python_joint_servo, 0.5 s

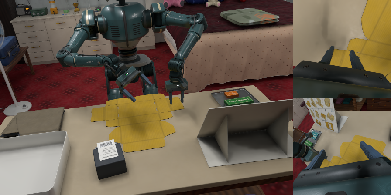R joints 71 25 -75 84 66 -44 26, 607 26 1016, 49 61 -63, 62 -75 -24, 110. L joints 94 34 -121 82 98 -62 46, 520 213 882, 0 0 -100, 1 -100 0, 50. Torso joints 443. Base. Camera 1644 -45 1593, -86 8 -51, 13 99 -8
right.servo_j([1.235, 0.430, -1.308, 1.475, 1.145, -0.765, 0.451])
right.gripper.move(0.110)
left.servo_j([1.646, 0.592, -2.113, 1.434, 1.708, -1.085, 0.802])
left.gripper.move(0.050)
torso.move(0.443)
base.move(0.000, 0.000, 0.000)

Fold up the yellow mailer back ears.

right.servo_j([1.166, 0.554, -1.292, 1.449, 1.190, -1.229, 0.623])
